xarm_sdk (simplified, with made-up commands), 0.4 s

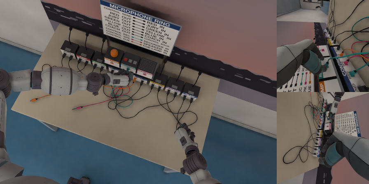R 561 -441 214, 62 -35 -70, 49 87 0, 11, tips 21 35 153, 23 80 155, 9 54 92. L 784 2 163, 82 -2 -57, -4 99 -10, 11, tips 21 -36 153, 23 -81 154, 9 -54 92. Base. Camera 218 -181 1477, 34 5 -94, 34 -94 7
right.set_servo_cartesian([561.3, -441.1, 214.3, 180.0, 45.3, 150.5])
right.set_gripper_position(80)
right.move_thumb(21.4, 35.4, 152.9)
right.move_index(23.5, 80.2, 154.8)
right.move_middle(8.6, 53.9, 92.4)
left.set_servo_cartesian([783.8, 1.7, 162.7, -170.1, 54.8, -169.7])
left.set_gripper_position(81)
left.move_thumb(21.1, -35.9, 153.2)
left.move_index(23.1, -80.9, 154.4)
left.move_middle(9.0, -54.2, 92.5)
base.move(0.0, 0.0, 0.0)

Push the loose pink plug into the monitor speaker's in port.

right.set_servo_cartesian([560.9, -441.0, 214.4, 180.0, 45.3, 150.5])
right.set_gripper_position(78)
right.move_thumb(20.8, 35.8, 152.9)
right.move_index(23.4, 80.1, 154.8)
right.move_middle(8.5, 54.2, 92.2)
left.set_servo_cartesian([737.9, 23.9, 175.0, -169.9, 55.0, -158.5])
left.set_gripper_position(80)
left.move_thumb(20.5, -35.6, 153.0)
left.move_index(22.8, -80.8, 154.4)
left.move_middle(8.9, -54.4, 92.2)
base.move(-0.1, 0.0, 0.0)
